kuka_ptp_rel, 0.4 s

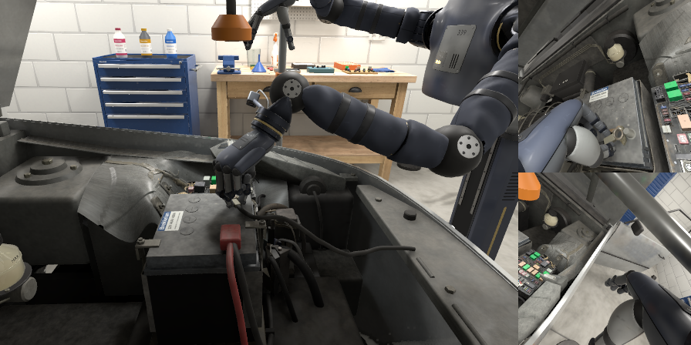R joints 101 23 -79 91 -114 91 -115, 600 -49 1134, 0 0 -100, 100 0 0, 96, tips 15 -12 123, 21 106 124, 4 106 125, -13 107 122, -28 104 102. L joints 45 24 -20 73 10 -81 36, 690 344 877, 0 2 -100, -89 -46 -1, 3, tips 15 -32 125, 16 -57 126, 6 -44 74, -10 -40 66, -21 -39 60. Torso joints 679. Camera 674 879 1173, -5 -91 -41, -100 5 1

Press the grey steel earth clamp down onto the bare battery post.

L: GRIP(0.0)
L: SET_thumb({thumb_x 3.9, thumb_y -31.7, thumb_z -15.2})
L: SET_index({index_x 6.4, index_y 28.3, index_z -17.6})
L: SET_middle({middle_x 0.2, middle_y 0.1, middle_z -4.3})
L: SET_ring({ring_x 0.1, ring_y -0.5, ring_z -4.4})
L: SET_little({little_x 0.6, little_y 0.0, little_z -3.3})
